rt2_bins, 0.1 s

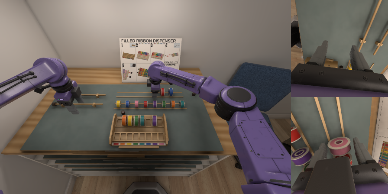R 659 -54 51, 25 0 -97, 97 0 25, 69. L 467 323 145, 0 0 -100, 100 0 0, 57. Base. Camera 129 0 593, 66 0 -75, 0 -100 0

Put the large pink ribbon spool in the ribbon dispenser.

0 128 128 128 128 128 128 68 128 128 128 128 128 128 101 128 128 128
